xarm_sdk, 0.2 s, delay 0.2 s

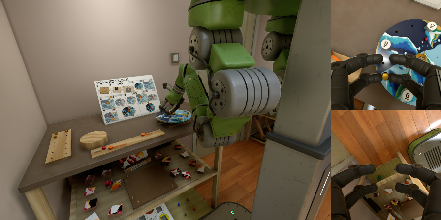R 368 -415 848, 0 0 -100, -86 51 0, 30, tips 18 -23 131, 18 23 131, -18 23 131, -18 -23 131. L 419 155 924, 50 17 -85, 33 -95 0, 9, tips 19 12 131, 18 -12 130, -18 -12 131, -18 12 131. Base. Camera -230 537 1211, 81 -47 -34, -51 -86 -5
right.set_servo_cartesian([368.1, -415.5, 848.0, -179.9, 0.2, -120.5])
right.set_gripper_position(201)
right.move_thumb(18.4, -22.8, 130.7)
right.move_index(18.4, 23.0, 130.5)
right.move_middle(-18.4, 22.9, 130.5)
right.move_ring(-18.4, -22.8, 130.7)
left.set_servo_cartesian([419.5, 154.8, 924.1, 180.0, -32.0, 19.0])
left.set_gripper_position(58)
left.move_thumb(18.9, 12.4, 130.8)
left.move_index(18.4, -12.2, 130.4)
left.move_middle(-18.4, -12.4, 130.8)
left.move_ring(-18.4, 12.1, 131.0)
base.move(0.0, 0.0, 0.0)

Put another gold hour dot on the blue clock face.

right.set_servo_cartesian([368.1, -415.3, 848.2, -179.9, 0.1, -120.5])
right.move_index(18.4, 23.1, 130.2)
right.move_middle(-18.4, 23.0, 130.3)
right.move_ring(-18.4, -22.3, 130.9)
left.set_servo_cartesian([400.7, 132.9, 906.3, 180.0, -31.9, 16.0])
left.move_thumb(18.9, 12.1, 130.9)
left.move_index(18.4, -12.4, 130.5)
left.move_middle(-18.4, -7.4, 128.8)
left.move_ring(-18.4, 7.4, 129.4)
